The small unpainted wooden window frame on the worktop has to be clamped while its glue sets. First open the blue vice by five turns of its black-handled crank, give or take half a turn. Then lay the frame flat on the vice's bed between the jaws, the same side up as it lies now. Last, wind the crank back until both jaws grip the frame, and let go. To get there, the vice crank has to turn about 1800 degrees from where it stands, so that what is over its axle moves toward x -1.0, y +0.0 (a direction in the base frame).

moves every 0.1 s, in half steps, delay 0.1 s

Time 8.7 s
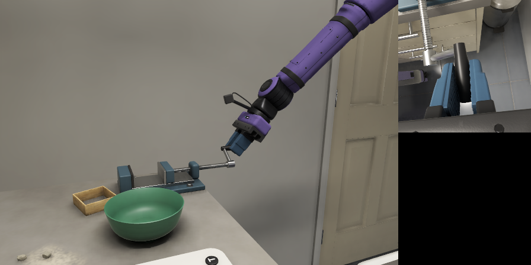C512 R524550428439577480466498594015e627438418

R539546401
R528580427
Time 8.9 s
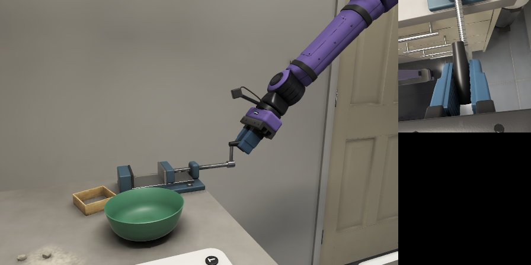C512 R528551417439577479466499594015e629439419

R512600469
R496604509
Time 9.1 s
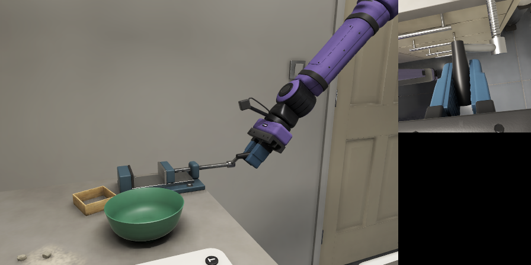C512 R530561410439577478466500594015e629448425

R479586556
R466554588
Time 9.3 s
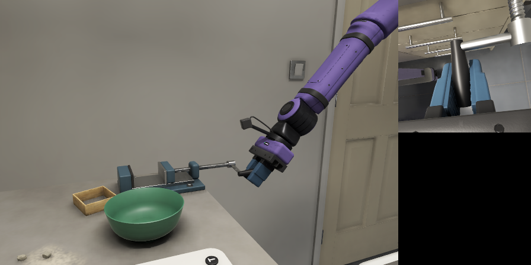C512 R530572412440576478466500594015e627458430

R462502605
R465454597e475474483
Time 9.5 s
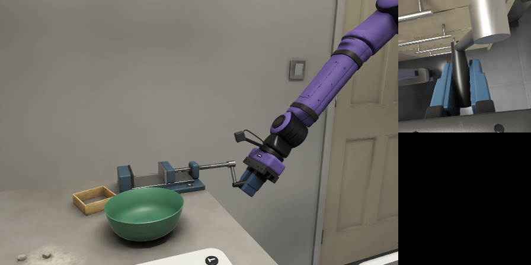C512 R526578422440577478466500594015e624461431

R477416569
R489396534
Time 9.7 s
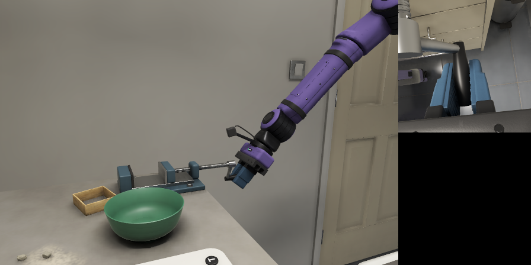C512 R522571432440577478466500594015e622455428

R507394486
R523406445
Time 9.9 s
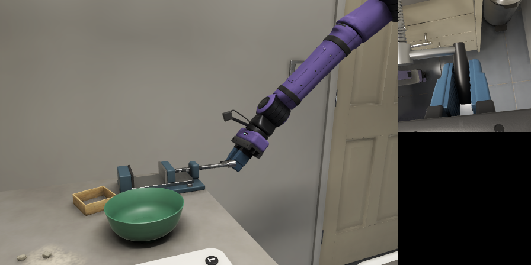C512 R522560435440577479466499594015e623446423

R536444408
R545490388
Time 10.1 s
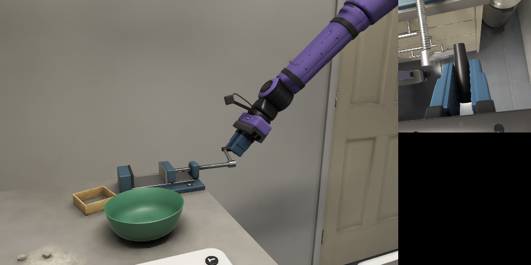C512 R524550429439577480466498594015e627438418

R540540399
R530576421
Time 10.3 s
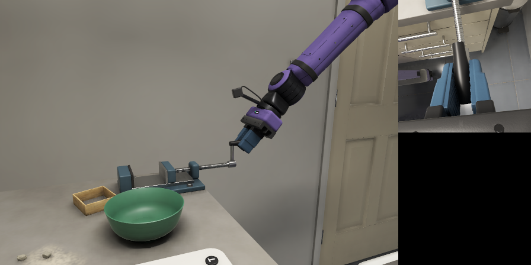C512 R528551418439577479466499594015e630439419

R514598461
R498604503
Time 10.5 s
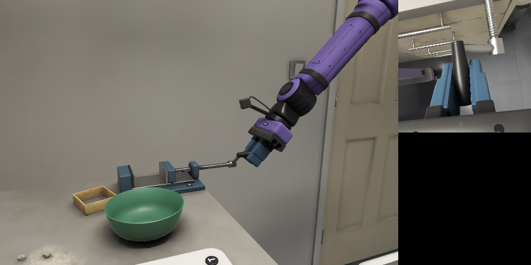C512 R531560411440577479466499594015e630447424

R480586550
R468560585
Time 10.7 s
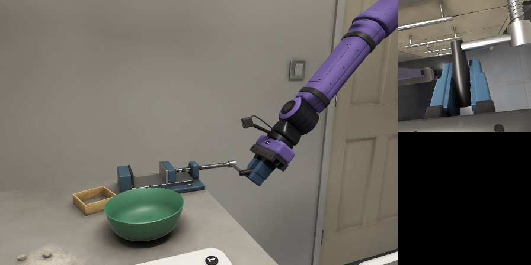C512 R530572412440577478466500594015e628457430

R461510602
R464464599e473480486
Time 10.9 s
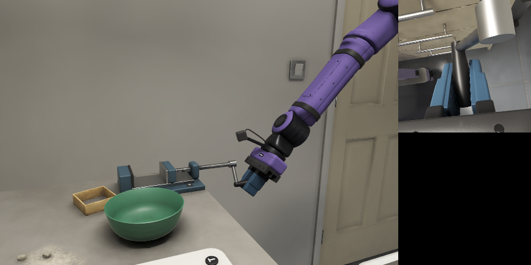C512 R527577422440576478466500594015e625461431

R475424572
R487400540
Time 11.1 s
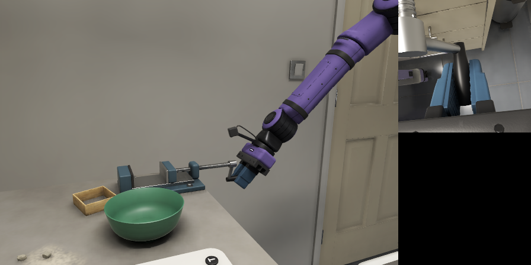C512 R523572432440577478466500594015e622455428

R505392493
R518400452
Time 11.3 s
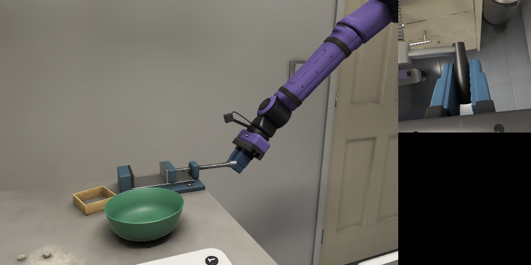C512 R522561436440577479466499594015e623446423

R536436413
R543482391
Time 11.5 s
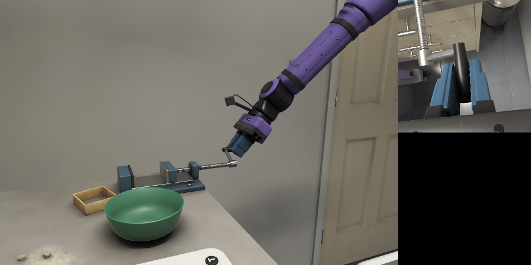C512 R524551430439577480466498594015e627438418

R540532396
R529570418
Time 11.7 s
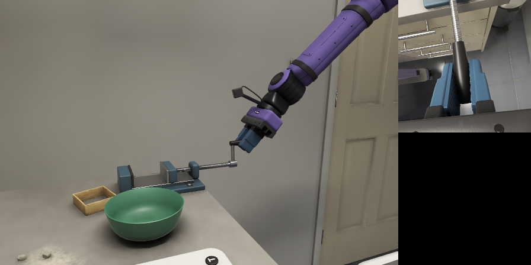C512 R529550419439577479466499594015e630438418

R516594455
R502604497
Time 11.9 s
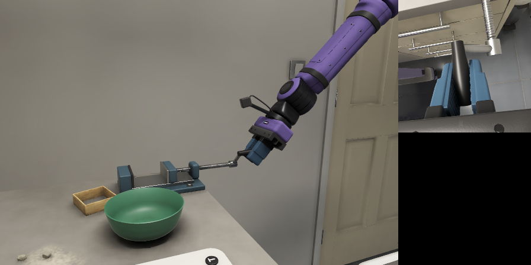C512 R531559411439577478466500594015e631446424

R483592542
R469566581
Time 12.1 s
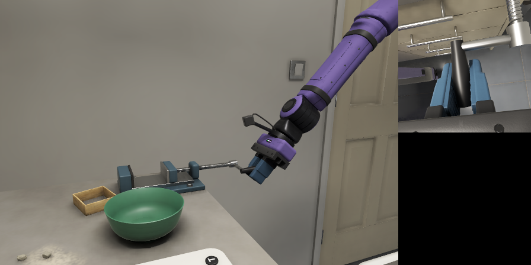C512 R531571411440576478466500594015e629457429

R461518606
R462468605e469482488
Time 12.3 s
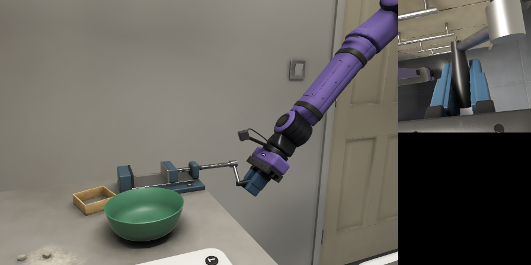C512 R528577421439576478466500594015e626461431

R472426580
R484404545
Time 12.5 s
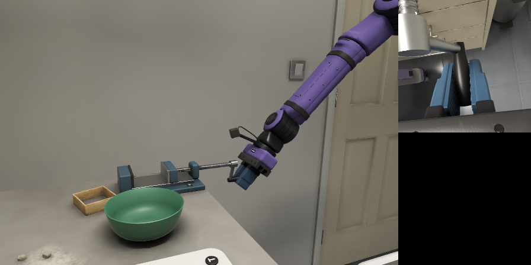C512 R524573432440577478466500594015e623456428

R503394499
R517400461
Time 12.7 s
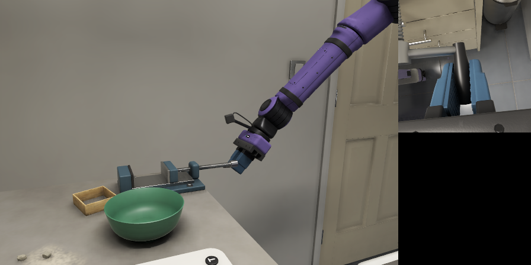C512 R523562436440577478466500594015e624447424

R528432432
R531470424
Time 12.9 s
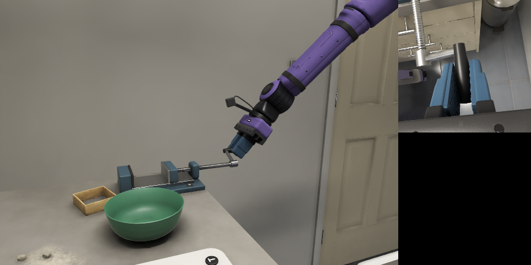C512 R525551432440577479466499594015e627439419

R520494450
R508502478
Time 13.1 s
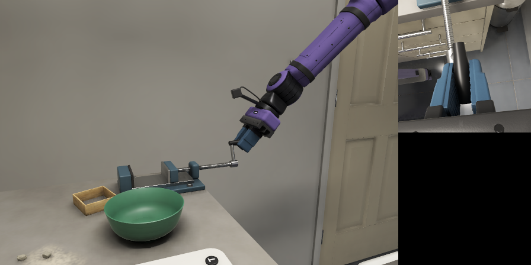C512 R527549424439577479466499594015e629437418

hold
hold
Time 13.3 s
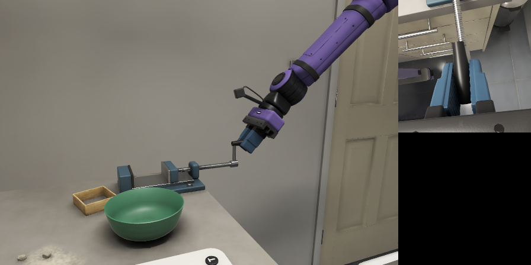C512 R528549424440577479466500594015e629437418

R501500496500502500540
R501496496498500499540
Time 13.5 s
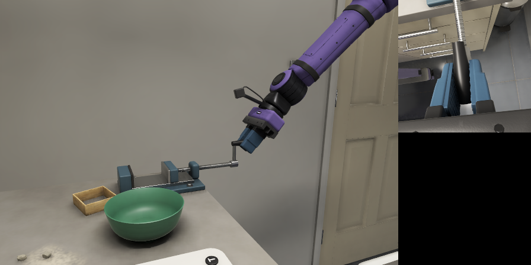C512 R528549423440577478466500594015e629437417

R496478495503500492540
R490458493506500485540
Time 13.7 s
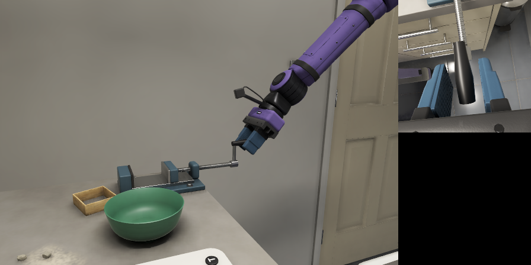C512 R528549423441577478466500594055e627434415

R471444482510498478531e422424415
R452444474512494472500e404432407
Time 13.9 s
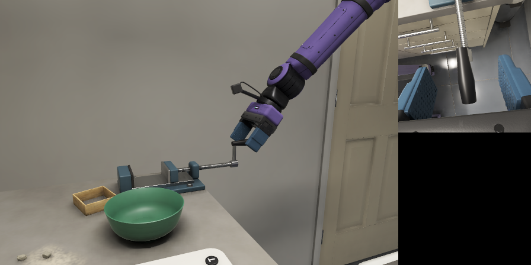C512 R526543423446582480466500594093e619426407

R430462461514488473500e393458419
R417488455513486477500
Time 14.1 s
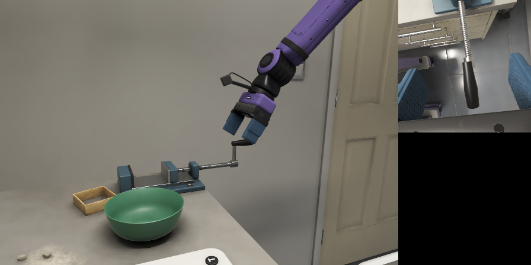C512 R520538420455588482463500593094e608421398

R409506452511484484500
R406510450510482485500
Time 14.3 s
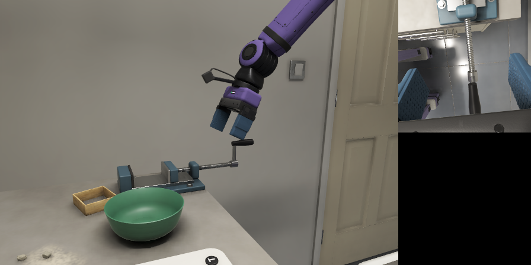C512 R510538415463592484458499591094e596422393

R408512451510484485500
R409512449509484487500
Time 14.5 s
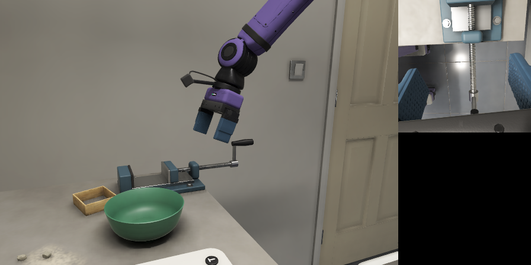C512 R500539410470594485452499587094e586424389

R408514451509486487500
R411516453509486487500
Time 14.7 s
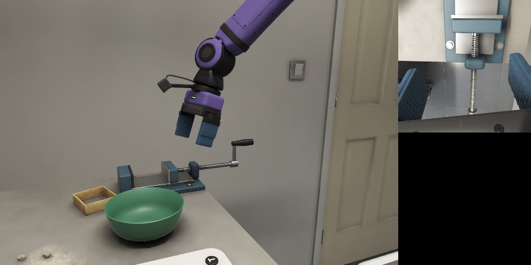C512 R490540405475596486446499584094e576428385

R410520450508486488500
R409522452507488490500
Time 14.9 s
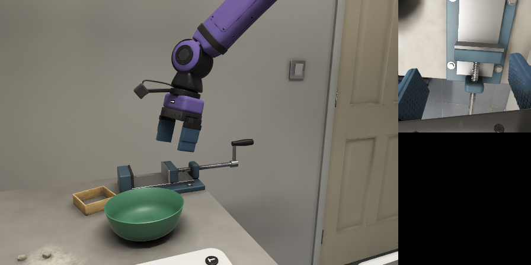C512 R479542401481597488442499581094e566433381

R411526453508490491500
R414528455508492491500
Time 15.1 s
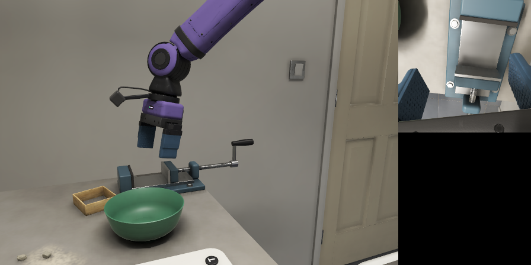C512 R469545396486598489438500579094e558440378

R425526461505494493500
R438522467503496495500
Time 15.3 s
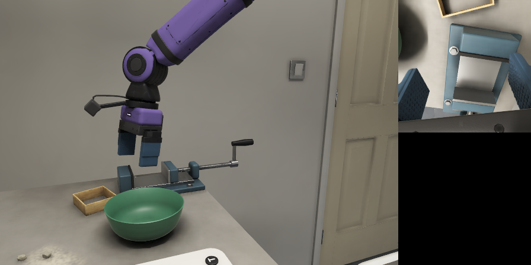C512 R460549392489599492436500577094e550446374

R455516477502498497500
R471512482502498497500
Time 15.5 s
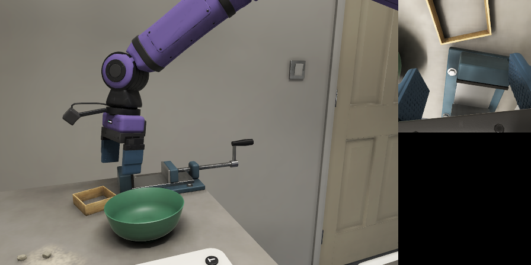C512 R453551389491599492435500576094e546451372

R487504491
hold
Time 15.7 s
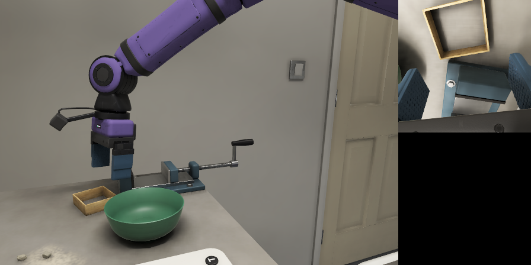C512 R451552387493599493435501576094e544454371

R501496498501500503500
hold
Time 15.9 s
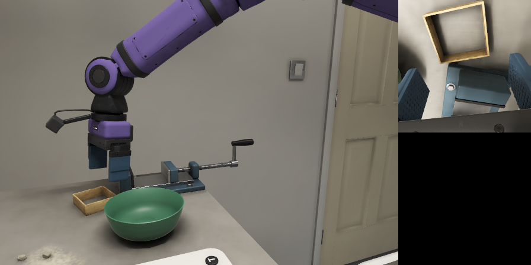C512 R450552387493599493435501576094e544453371

hold
hold
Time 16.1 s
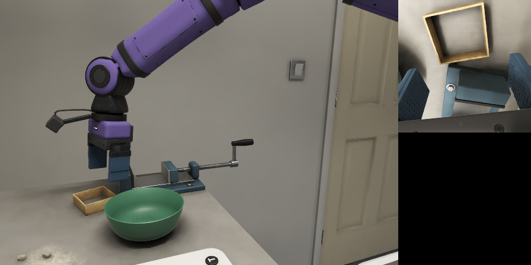C512 R450552387492599493435500576094e544453371

hold
R503496499
R504496501
hold
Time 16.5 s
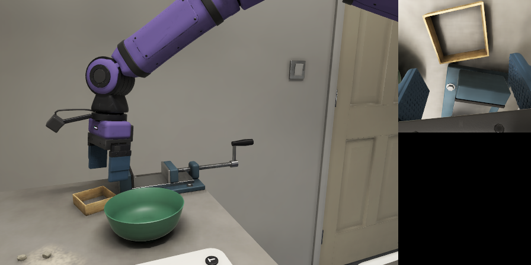C512 R450552387492599493435500576094e544453371

hold
hold
R496506492500500500492
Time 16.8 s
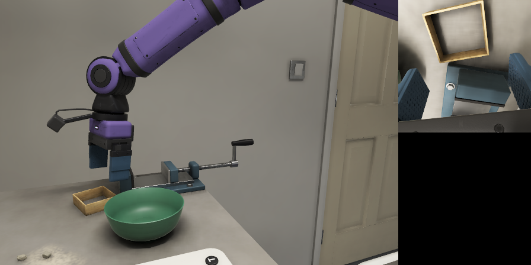C512 R451552387492599493435500576094e544453371

R487516484
R480532476500498500500
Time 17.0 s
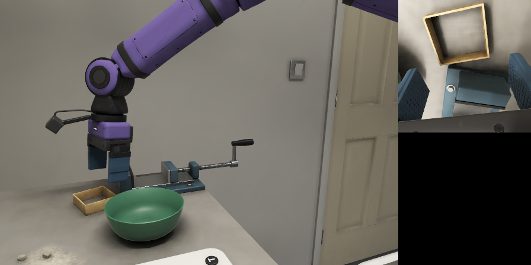C512 R449554386492599493435500576086e543455371

R475542476
R480542479500498500500
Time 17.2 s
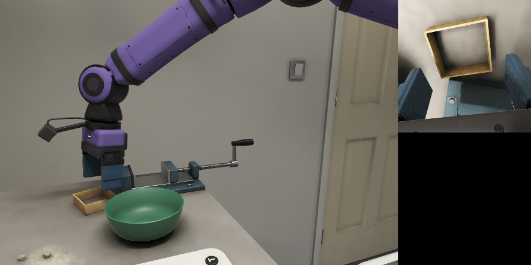C512 R446559383492599493434500575086e540460369

R489534485
R496526492
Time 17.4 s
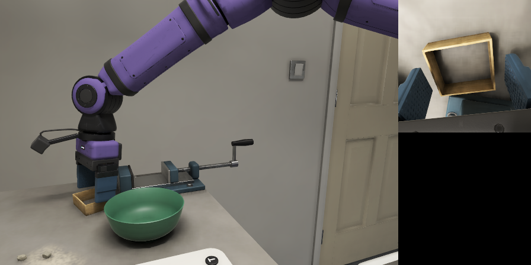C512 R444563382492599493433500575086e538463369

R499516497
R501506498
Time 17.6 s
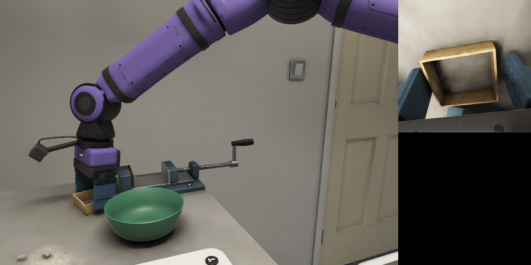C512 R444565382492599493433500575086e537464369

hold
hold
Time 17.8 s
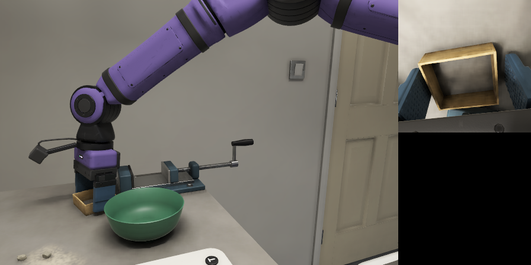C512 R444566381492599493433500575086e537465369

hold
R501496498500500500460
R501496498500500500460
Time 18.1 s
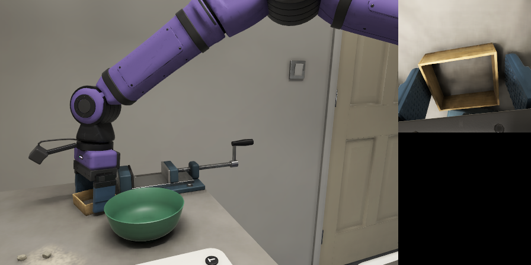C512 R444566381492599493433500575076e537465369

R503498499500500500460
R503498499500500500490
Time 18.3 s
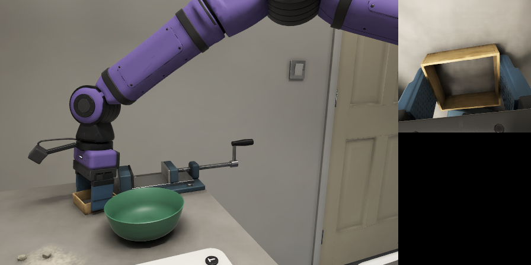C512 R444566382492599493433500575070e537465369

R503486499500500500490
R501466498500500500490
R501444498
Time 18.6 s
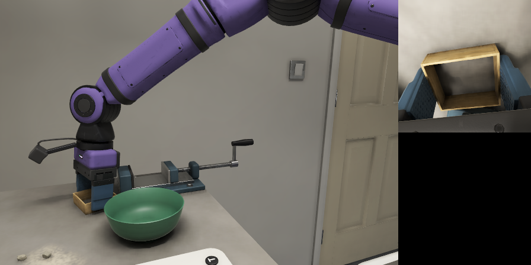C512 R444564382492599493433500575070e538463369

R503430499
R509430504500506500500
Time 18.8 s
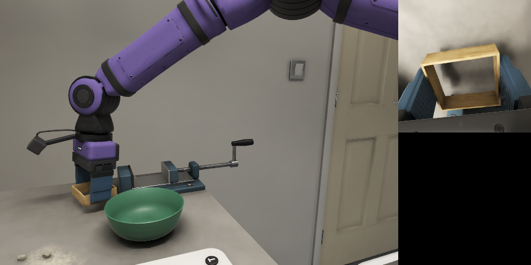C512 R444558382492599493433500575070e539459368

R520442514500512500500
R536462529500520500500
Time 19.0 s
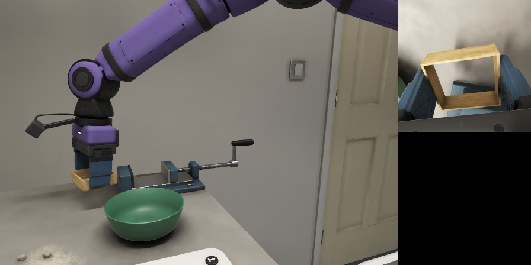C512 R445551382492599493436500577070e542454368

R555480547500528500500e532452510
R565494557500532500500
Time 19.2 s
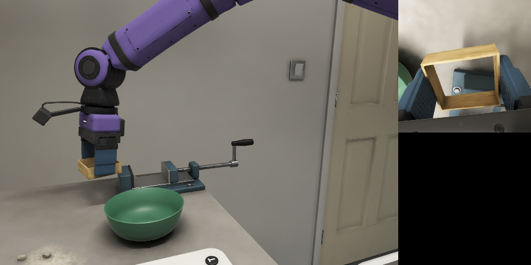C512 R449547386491599494443500582070e545449369

R567502558500532500500
R560506554500528500500
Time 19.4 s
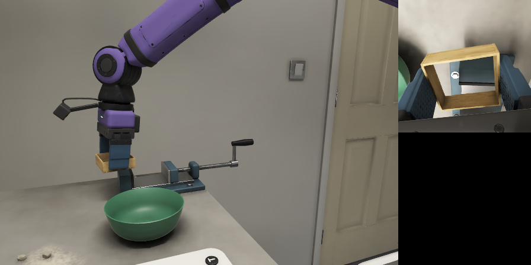C512 R457548393491599495453500588070e549445371

R550508544501520498500
R538510533501512498500
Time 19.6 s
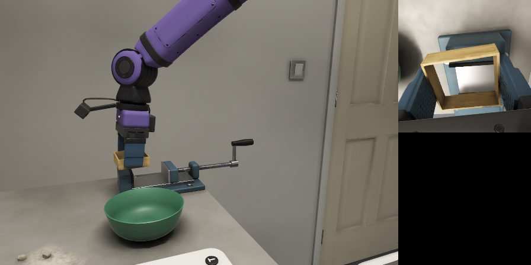C512 R463549398490599496462500593070e552443373

R526510518500506500500
R515504510500504500500
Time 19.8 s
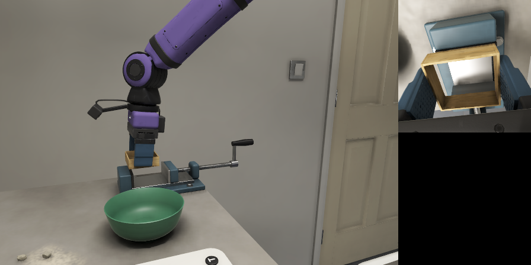C512 R466550401490599496465500594070e553442374

R508500503
hold
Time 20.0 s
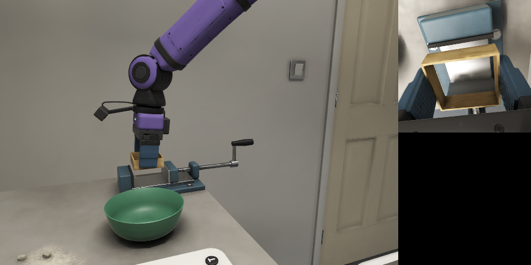C512 R468550402490599496467500594070e553442374

hold
hold
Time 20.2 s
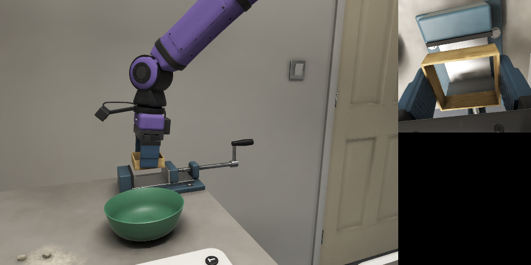C512 R468551402490599496467500594070e553442374

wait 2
R499498497
R498498496
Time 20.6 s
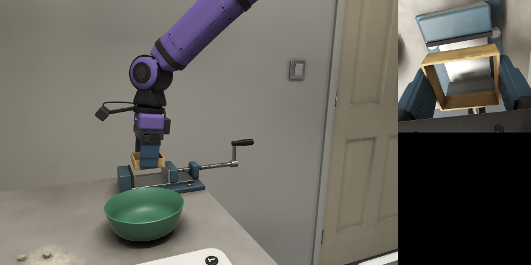C512 R468551402490599496467500594070e553442374

hold
hold
